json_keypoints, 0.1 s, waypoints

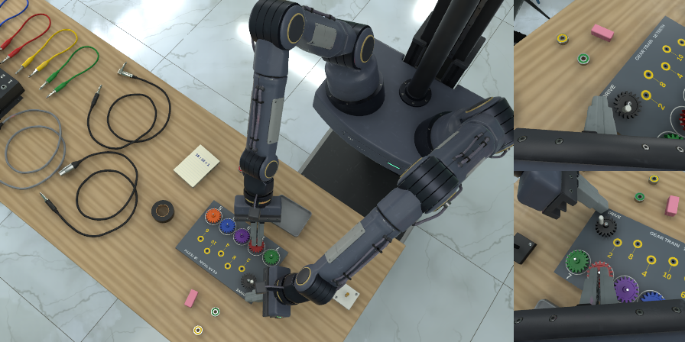R 571 -119 59, 48 32 -82, 56 -83 0, 2. L 691 -52 34, 34 -51 -79, -83 -56 0, 0. Base. Camera 876 71 1338, -33 -21 -92, -57 82 1
{"right": {"points": [514.3, -157.8, 156.8, 565.3, -110.0, 58.6, 577.7, -128.6, 58.5]}, "left": {"points": [650.2, 8.6, 128.6, 682.3, -58.0, 33.6, 699.0, -46.9, 33.5]}, "base": [0.0, 0.0, 0.000]}

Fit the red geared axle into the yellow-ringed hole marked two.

{"right": {"points": [520.8, -159.2, 175.7, 572.8, -111.5, 78.1, 584.1, -128.0, 78.1]}, "left": {"points": [650.1, 9.5, 125.2, 681.5, -57.4, 30.1, 698.4, -46.3, 30.1]}, "base": [-0.1, 0.2, 0.000]}
